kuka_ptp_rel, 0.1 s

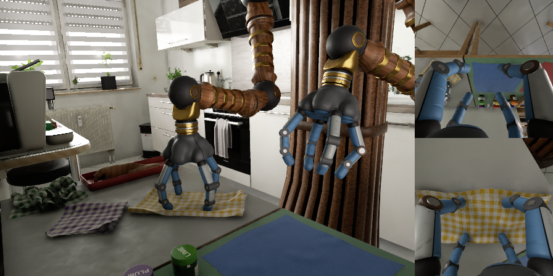R joints -59 24 46 86 -17 -102 -78, 627 23 779, 0 0 -100, 0 100 0, 116, tips 0 -68 179, 66 1 179, 0 68 179, -69 0 179. L joints -53 -31 43 141 14 -95 -23, 455 282 889, 37 -1 -93, -66 71 -26, 90, tips 0 55 179, 55 0 179, 0 -55 179, -55 0 178. Torso joints 433. Base. Camera 1007 630 1100, -58 -79 -22, -80 60 -5

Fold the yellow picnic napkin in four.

R: PTP_REL {A1 0.31, A2 0.00, A3 -0.69, A4 -0.09, A5 0.15, A6 -0.10, A7 -1.98}
R: GRIP(116.4)
L: GRIP(90.5)
